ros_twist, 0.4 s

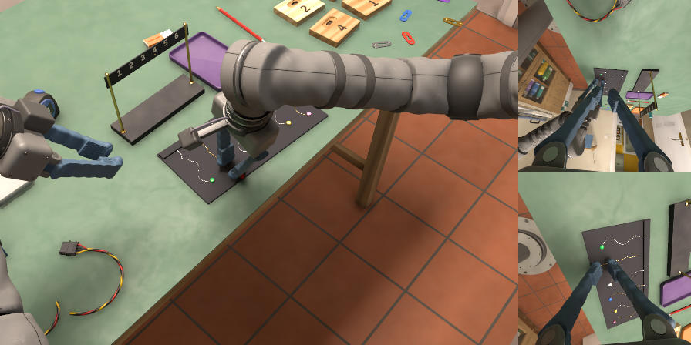R 561 -52 25, 24 -3 -97, 96 -12 24, 13. L 622 132 165, -16 -62 -77, 97 -24 0, 14. Camera 176 349 748, 38 -46 -80, -77 -64 1

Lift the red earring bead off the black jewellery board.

right_twist: {linear: {x: -0.057, y: 0.004, z: 0.004}, angular: {x: 0.01, y: 0.12, z: 0.00}}
right_gripper: {position: 0.013}
left_twist: {linear: {x: 0.000, y: 0.000, z: 0.000}, angular: {x: 0.00, y: 0.00, z: 0.00}}
left_gripper: {position: 0.014}
